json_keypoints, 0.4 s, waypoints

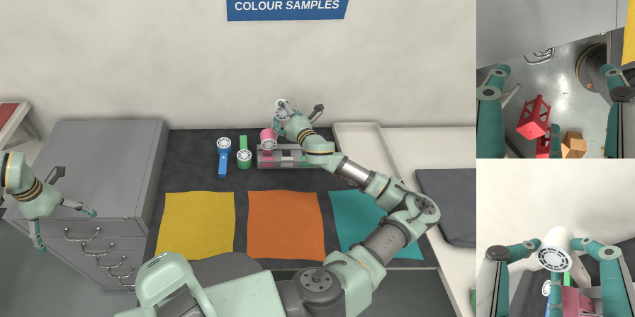R 636 -381 223, 98 7 -18, -15 -28 -95, 51, tips 0 -33 146, 29 17 146, -29 17 146. L 438 343 175, 0 0 -100, 0 -100 0, 142, tips 0 82 147, 71 -41 147, -71 -41 147. Base. Camera -44 -46 892, 61 -15 -78, -26 -96 -2
{"right": {"points": [518.1, -389.6, 244.2, 641.2, -370.8, 256.7, 630.4, -390.8, 188.9], "thumb": [0.0, -33.5, 145.5], "index": [29.3, 17.0, 145.7], "middle": [-29.2, 17.2, 145.9]}, "left": {"points": [438.2, 343.0, 295.1, 438.0, 261.8, 175.3, 437.9, 423.9, 175.0], "thumb": [0.0, 82.0, 146.6], "index": [71.1, -41.0, 146.5], "middle": [-71.1, -41.0, 146.5]}, "base": [0.0, 0.0, 0.000]}

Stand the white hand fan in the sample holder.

{"right": {"points": [439.1, -404.4, 192.0, 557.1, -378.1, 216.5, 559.9, -406.6, 167.1], "thumb": [0.0, -18.1, 140.2], "index": [9.2, 4.9, 137.6], "middle": [-9.6, 5.7, 138.0]}, "left": {"points": [438.1, 343.1, 295.0, 438.1, 261.9, 175.1, 437.9, 424.0, 174.9]}, "base": [0.1, 0.1, 0.001]}
